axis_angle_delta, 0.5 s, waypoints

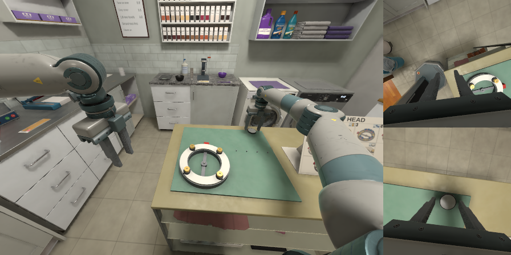R 712 -607 885, 0 0 -100, -33 -94 0, 74. L 468 121 1087, 0 0 -100, 86 -52 0, 45. Base. Camera 140 -24 1415, 78 -21 -60, -26 -97 0

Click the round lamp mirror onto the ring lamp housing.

right position: -0.1 -0.4 -1.4; rotation: -0.63 -0.68 -0.37 0.2
left position: 0.0 0.0 -0.1; rotation: -0.33 -0.09 0.94 0.2
base: 0.0 0.0 0.0
